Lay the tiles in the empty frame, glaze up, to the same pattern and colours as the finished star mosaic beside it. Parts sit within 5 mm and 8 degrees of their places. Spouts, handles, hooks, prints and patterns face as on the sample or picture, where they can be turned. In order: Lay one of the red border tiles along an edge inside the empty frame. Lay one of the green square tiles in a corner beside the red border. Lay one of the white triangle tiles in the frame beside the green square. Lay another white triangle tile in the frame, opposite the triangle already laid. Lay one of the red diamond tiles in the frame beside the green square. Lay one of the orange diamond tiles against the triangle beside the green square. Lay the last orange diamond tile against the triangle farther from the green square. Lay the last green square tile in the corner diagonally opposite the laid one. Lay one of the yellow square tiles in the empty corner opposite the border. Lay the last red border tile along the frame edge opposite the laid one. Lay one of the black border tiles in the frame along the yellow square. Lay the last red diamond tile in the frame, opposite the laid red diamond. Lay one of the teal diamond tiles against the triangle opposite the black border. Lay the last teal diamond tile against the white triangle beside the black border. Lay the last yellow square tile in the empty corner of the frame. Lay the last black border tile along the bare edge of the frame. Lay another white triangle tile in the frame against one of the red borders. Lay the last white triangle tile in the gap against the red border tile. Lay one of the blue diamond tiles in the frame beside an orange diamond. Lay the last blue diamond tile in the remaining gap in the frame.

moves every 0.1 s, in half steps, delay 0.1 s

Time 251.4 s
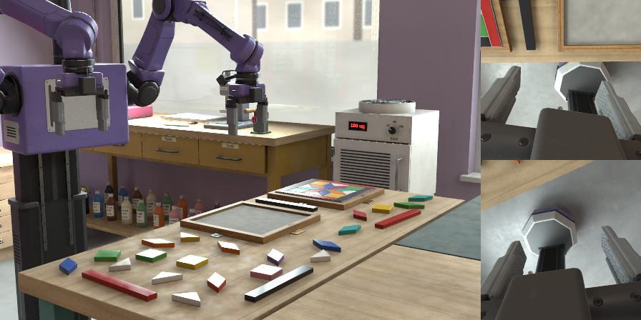C510 R412550615500600500425500434094e344471658 L505561692500600500425500434094e450472745

hold
B502500504
B505500513
B511500527
L504502500 B517501541
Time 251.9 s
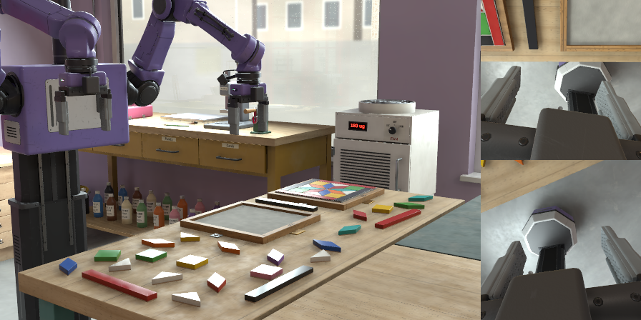C510 R415550615500600500426500432094e346471657 L507561694500600500426500432094e450472745

R507502500 L506504501 B522501553
R509502501 B525501561
L502502504 B529502568
B531502575
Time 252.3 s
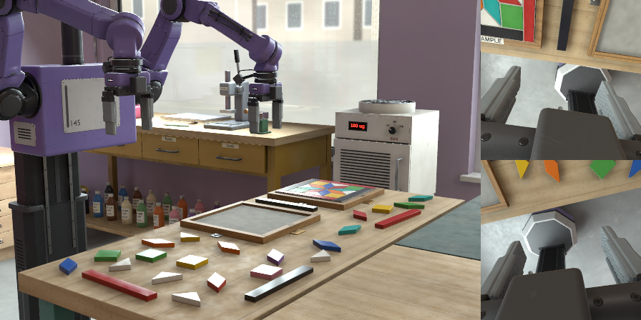C510 R442550618500600500438500422094e364471649 L520561711500600500438500422094e455472752

B532502577
B532502577
B531502576
B529502571
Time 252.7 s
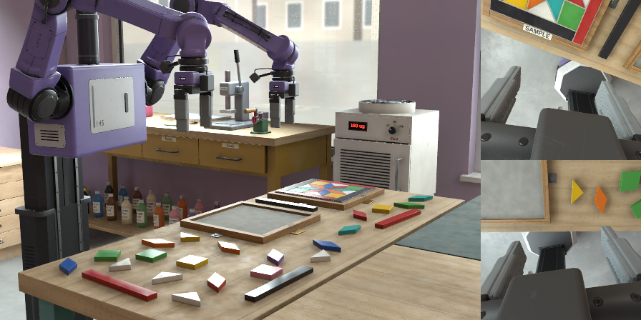C510 R479550630500600500457500410094e395471643 L533561738500600500457500410094e461472763

R499498502 L499498502 B527502563
B523501554
L498498499 B518501543
R497500498 B513501530
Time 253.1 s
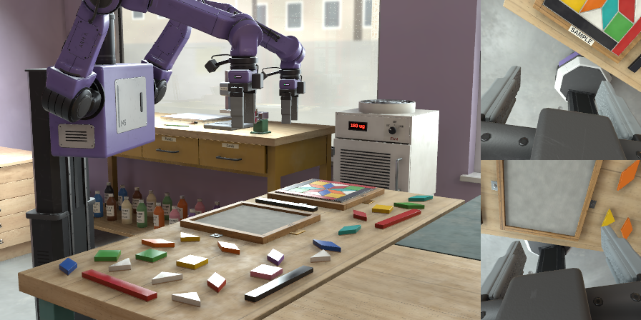C510 R505550646500600500474500403094e422471643 L540561762500600500474500403094e463472774

B507501517
R493498496 L498498496
R493498496
hold
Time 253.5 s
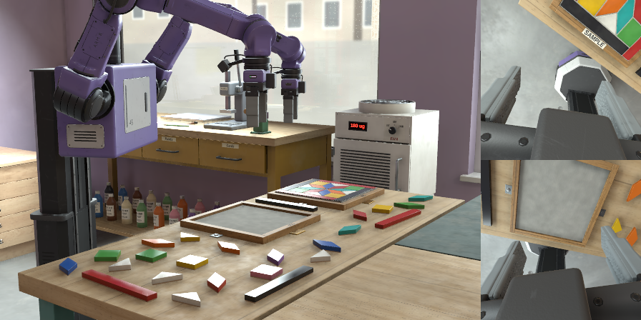C510 R511550650500600500478500402094e430471644 L540561767500600500478500402094e464472777

hold
hold
hold
hold
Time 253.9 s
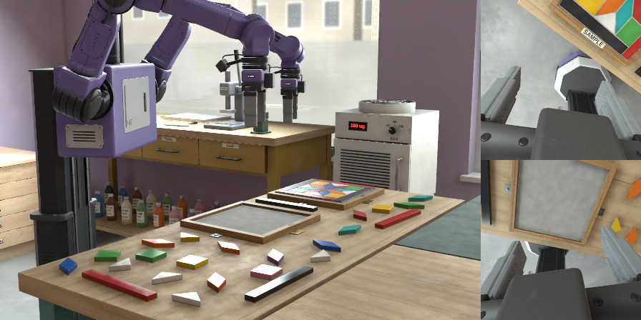C510 R510550649500600500478500402094e430471644 L540561767500600500478500402094e464472777

L498498499
hold
hold
hold
R490508485500502500460 B500500500
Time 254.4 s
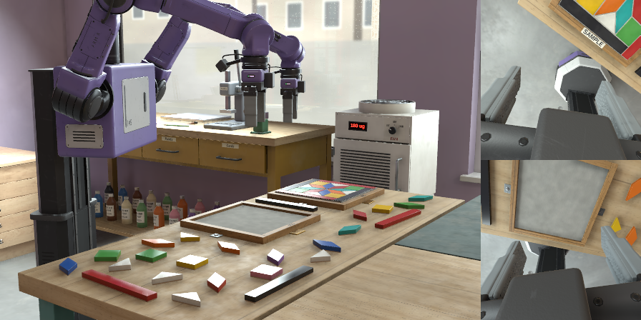C510 R510550649500600500478500402094e430471644 L540561767500600500478500402094e464472777

R478516468500506500460
R461528441500510500460
R448538419500512500500
R436548401500514500500
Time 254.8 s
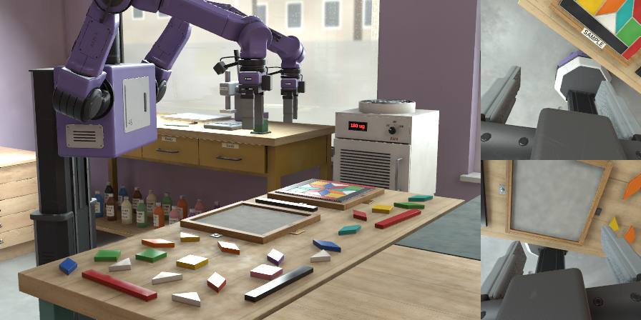C510 R508552646500600500476500403094e428470642 L540561767500600500478500402094e464472777

R429554389500514500465
R424558382500514500500
R423558381500514500500e454508441
R421560380499514502500e456512441
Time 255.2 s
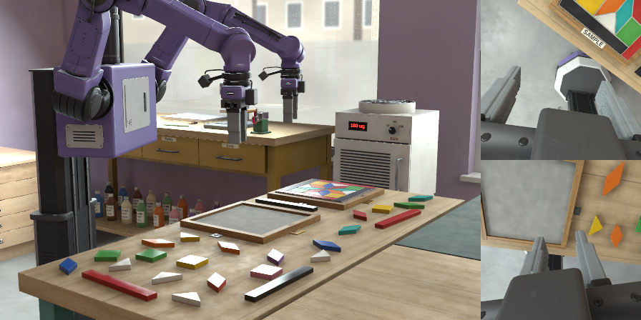C510 R498560629500600500469500405036e421470635 L540561767500600500478500402094e464472777

R421560380499516502500
R422560378499516502500
R422560378500516500500
R422560378500514500500
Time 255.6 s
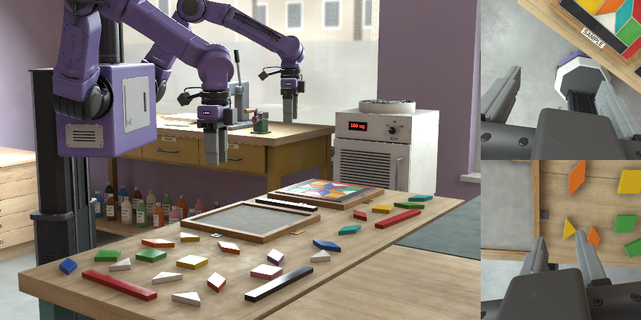C510 R486569610500600500461500408036e415472626 L540561767500600500478500402094e464472777

R419560379499514502500
R421560380499514502500
R422560378497516501500e495522469
R422560378497516501500e514520481
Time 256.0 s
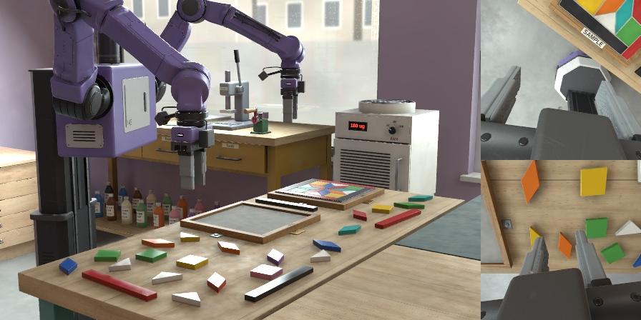C510 R474578591500600501454501411036e410476618 L540561767500600500478500402094e464472777

R422558378497516501500e530520485
R421556375497514501500e528528477
R421556375498514499500e513540459
R421558375498514499500e496552444
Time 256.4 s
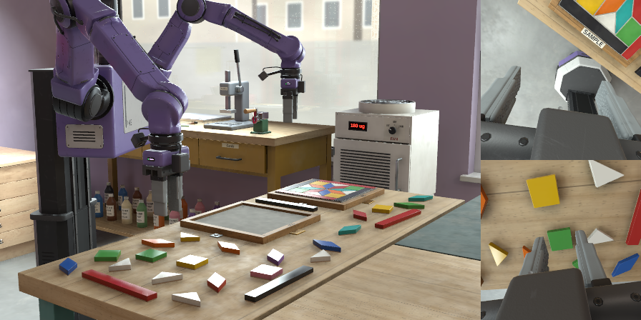C510 R462587573500600501447501415036e412480614 L540561767500600500478500402094e464472777

R422560378498516499500e486562438
R427564385499516502500e485568437
R435564400499516502500
R449562422499514502500
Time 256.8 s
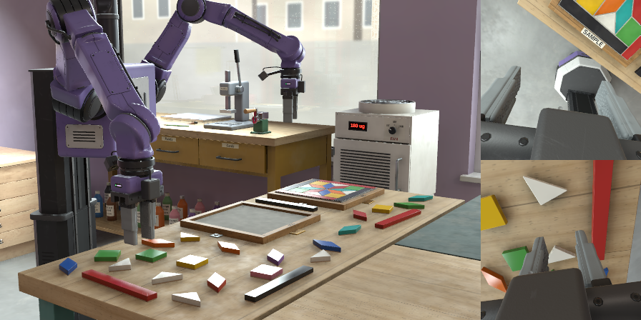C510 R451597554500600501440501420036e411488605 L540561767500600500478500402094e464473777

R465556446
R480540467498506499500
R490522485498504499500
hold
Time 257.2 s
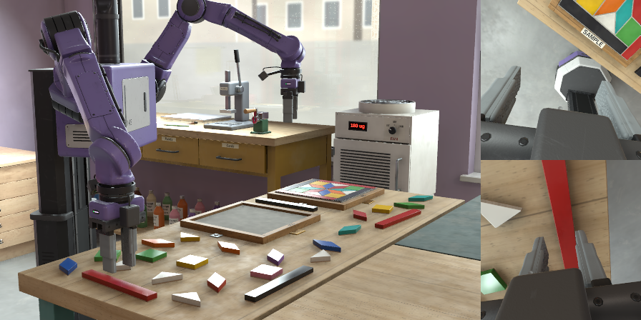C510 R444606543500600501436500423036e410497598 L540561767500600500478500402094e464472777

hold
hold
hold
R500514500
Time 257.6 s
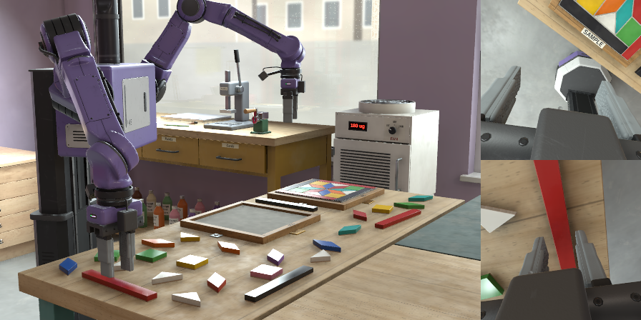C510 R443607543500600500435500424036e410498598 L540561767500600500478500402094e464472777

R501528498
R500534500
R501530498
hold
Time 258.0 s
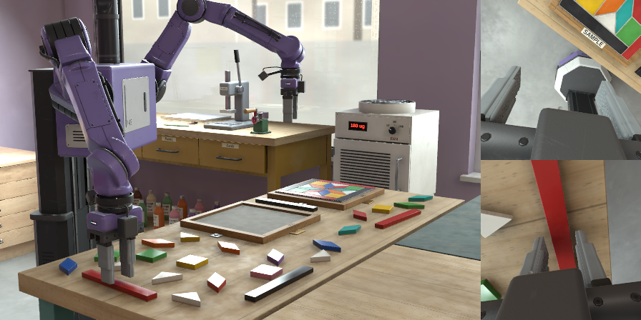C510 R443610542500600500435500424036e411500597 L540561767500600500478500402094e464472777

hold
hold
R499500502500500500482
hold
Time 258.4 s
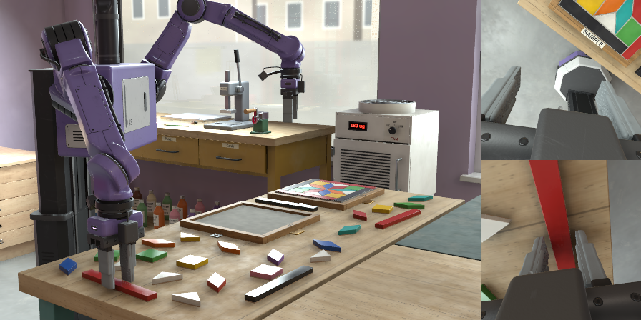C510 R443612542500600500435500424034e411502596 L540561767500600500478500402094e464472777

hold
hold
R500500500500500500494
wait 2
R500482500
R501462505
R514444527
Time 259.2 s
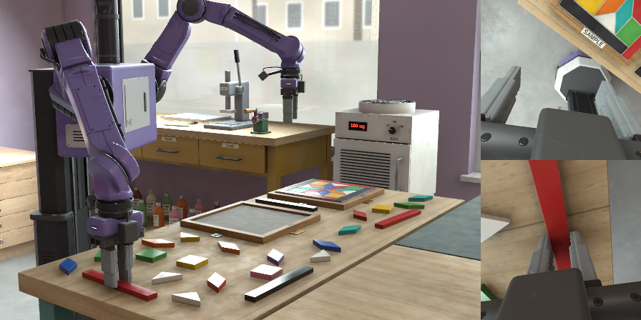C510 R443612542500600500435500424024e411501596 L540561767500600500478500402094e464472777

R529438557
R544448590
R557466614500498500500
R565484628
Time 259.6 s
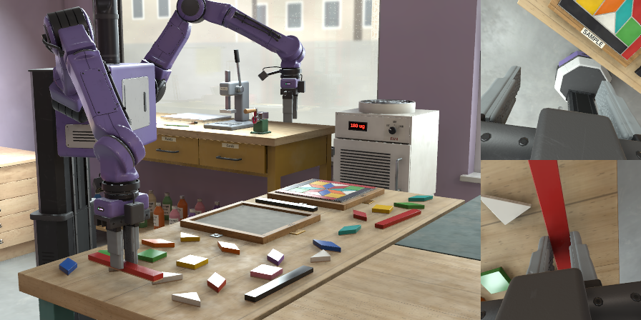C510 R447604549500600500435500424024e412493602 L540561767500600500478500402094e464472777

R566494634500496500500
R567500636e545460557
R566500638
R568500639502498501500
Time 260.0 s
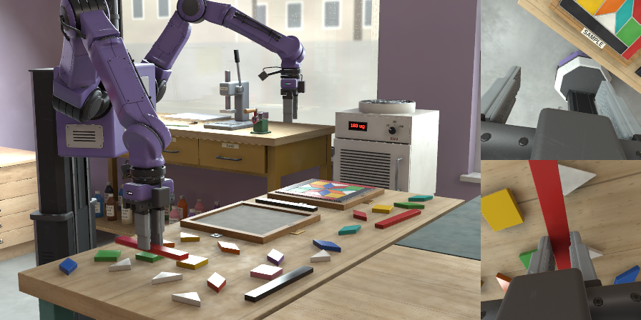C510 R457602569500600499436499423024e419484611 L540561767500600500478500402094e464472777

R569498638
R569500638502496501500
R567500636
R567500636
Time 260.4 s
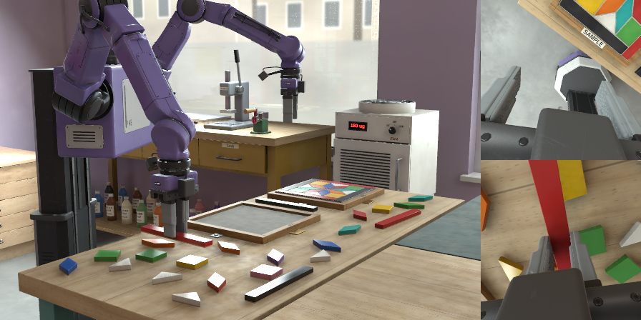C510 R467602590499600499437499423024e427480621 L540561767500600500478500402094e464473777

R566500638501498498500
R568500639501496498500
R567500636
R566502631
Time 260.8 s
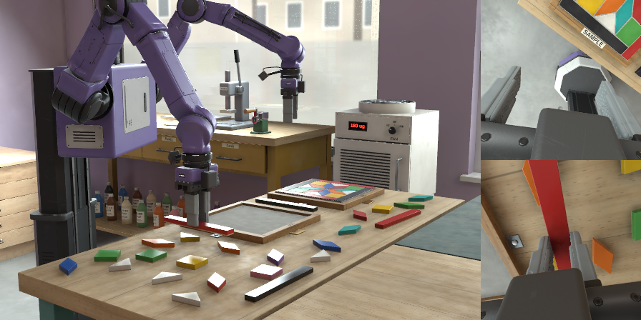C510 R478602611500600499438499422024e435478633 L540561767500600500478500402094e464473777

R560506621
R549516597503498499500
R535522573
R522518544
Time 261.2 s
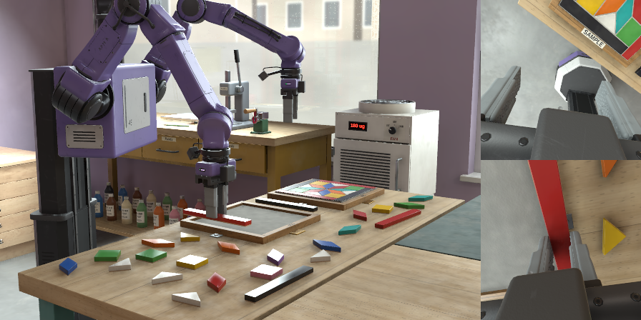C510 R487603630500600499439499421024e442478644 L540561767500600500478500402094e464473777

R513512522500498500500
hold
hold
hold
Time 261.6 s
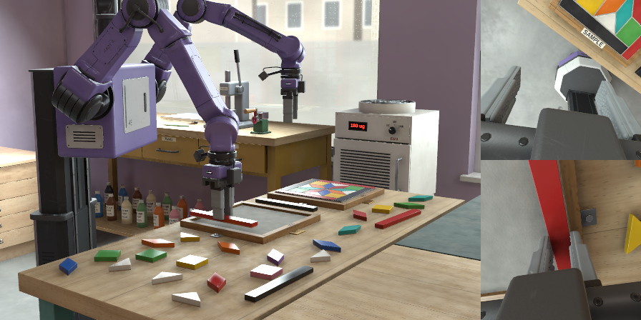C510 R490605635500600500440500420024e445480646 L540561767500600500478500402094e464473777

hold
R500504500
R497510501501500498500
R497516501
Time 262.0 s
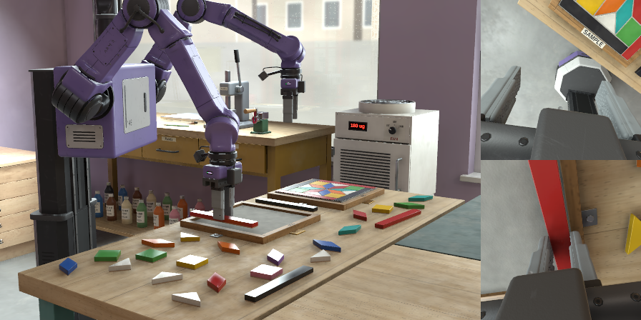C510 R490606636500600500440500420024e445480647 L540561767500600500478500402094e464473777

R497520501
R500518500
R500516500
hold
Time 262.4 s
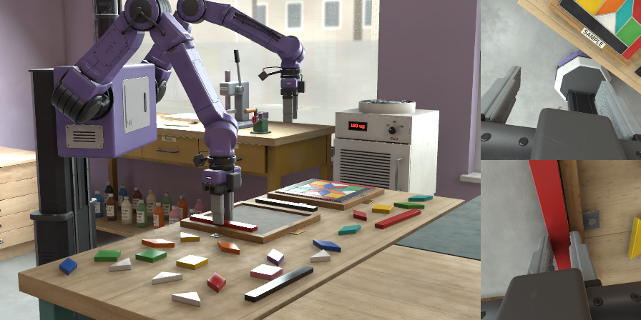C510 R490609636500600500440500420024e447482646 L540561767500600500478500402094e464473777

hold
R500500500
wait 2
R500500500500500500510
R500500500500500500505
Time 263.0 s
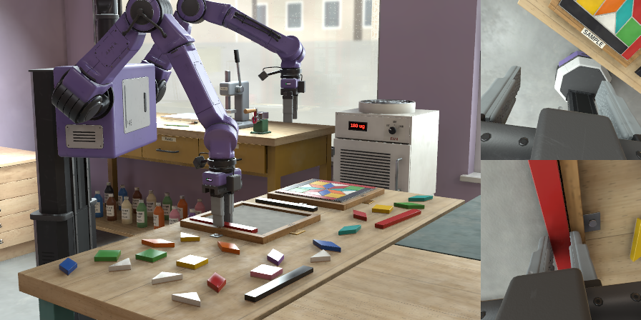C510 R490610636500600500440500420024e448483646 L540561767500600500478500402094e464473777

hold
hold
R498490499
R495474497
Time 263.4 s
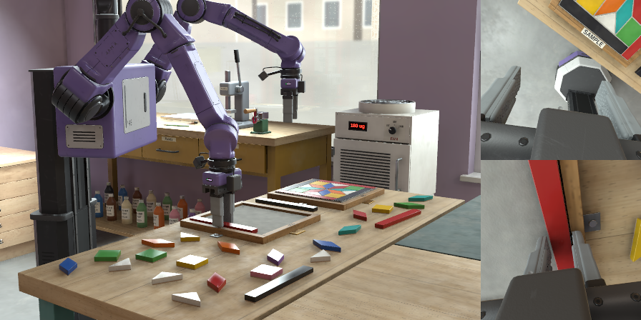C510 R490610636500600500440500420029e448483646 L540561767500600500478500402094e464473777

R482460484500498500500
R456452464500492500500
R429460443500484500531
R407474425500476500500
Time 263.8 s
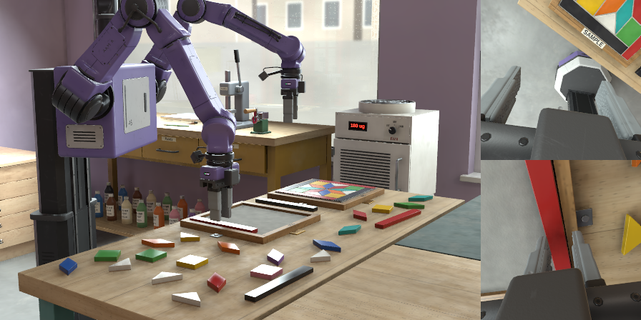C510 R488605634500600500441500420029e443479645 L540561767500600500478500402094e464473777

R395488415500472500500
R389496409499468502500
R387500408499468502500
R386502407499466502500e416492430
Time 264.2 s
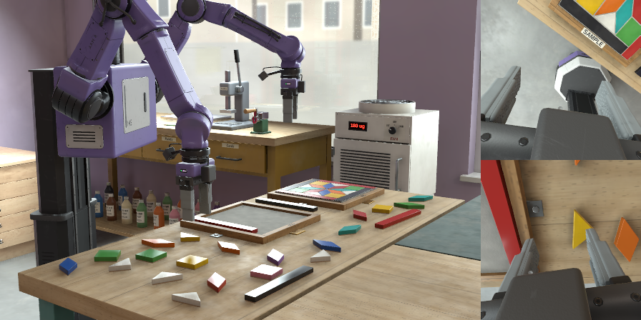C510 R473601621501600500452501412060e432474636 L540561767500600500478500402094e464473777

R386502407499466502500
R384502406499466502500
R383502408499466502500
R383502408499466502500e414504460
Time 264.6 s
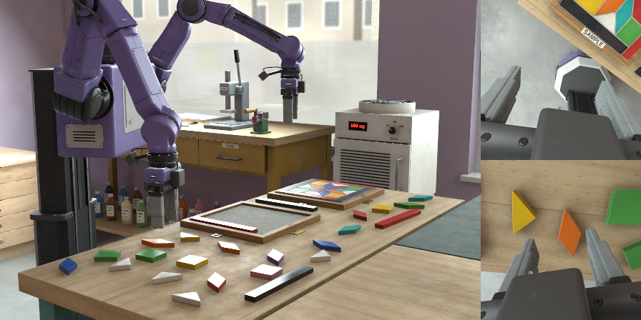C510 R456601607501600500469500405060e418473625 L540561767500600500478500402094e464472777

R388506411499466502500e433506471
R395514415499466502500e456510476
R411526427499470502500e481516474
R434536443499474502500e500522472
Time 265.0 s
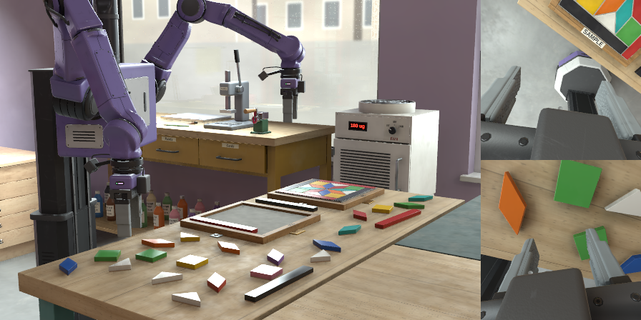C510 R438602593501600501486501401060e406474619 L540561767500600500478500402094e464472777

R457536462499480502500e511520474
hold
hold
hold
